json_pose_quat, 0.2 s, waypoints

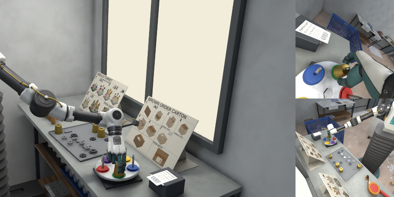R 234 -758 96, -1 0 -100, -70 -71 0, 54, tips 15 12 124, 24 81 126, 6 81 126, -10 40 60, -22 40 54. Base. Camera -797 -1441 827, 83 46 -31, 50 -86 7
{"arm": {"position": [0.234, -0.758, 0.096], "rotation": [0.001, -0.926, 0.378, 0.004], "gripper": 0.054, "thumb": [0.015, 0.012, 0.124], "index": [0.024, 0.081, 0.126], "middle": [0.006, 0.081, 0.126], "ring": [-0.010, 0.040, 0.060], "little": [-0.022, 0.040, 0.054]}, "base": [0.000, 0.000, 0.000]}

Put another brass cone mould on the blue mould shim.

{"arm": {"gripper": 0.052, "thumb": [0.015, 0.013, 0.124], "index": [0.024, 0.080, 0.126], "ring": [-0.010, 0.040, 0.062], "little": [-0.022, 0.039, 0.058]}}
